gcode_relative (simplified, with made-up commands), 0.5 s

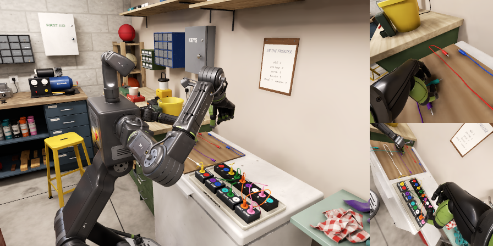R 294 -402 375, 0 0 -100, 87 50 0, 12, tips 18 28 106, 18 66 107, 6 44 74, -10 41 66, -22 39 59. L 586 195 18, 41 -6 -91, -15 -99 0, 11, tips 18 -29 106, 18 -66 108, 6 -43 74, -10 -40 66, -21 -39 60. Base. Camera -214 -1043 686, 47 81 -34, 86 -50 0

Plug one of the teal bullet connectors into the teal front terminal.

T1 G91 G1 X0.0 Y0.0 Z0.0 A0.0 B0.0 C0.0 S11.7
T2 G91 G1 X0.3 Y0.0 Z-10.0
